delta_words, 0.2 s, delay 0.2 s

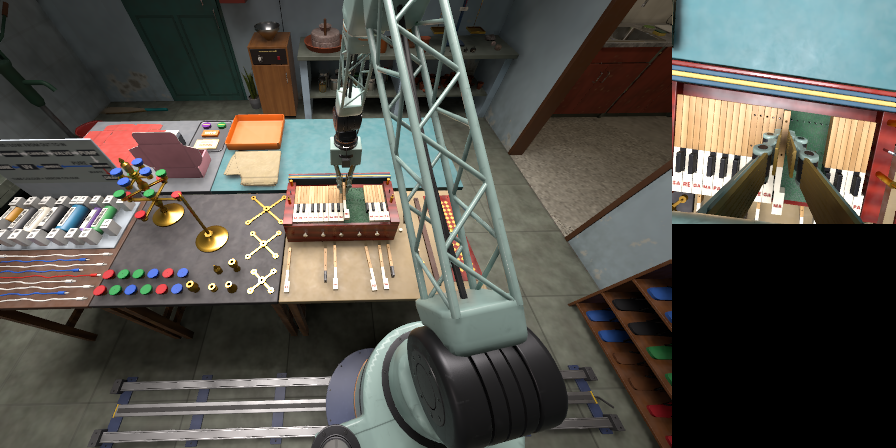R 36 815 795, 0 100 0, 100 0 3, 11. Base. Camera 1000, 0 81 59, 100 0 0

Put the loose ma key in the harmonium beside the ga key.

R left 1 down 9 close 11 B500500500
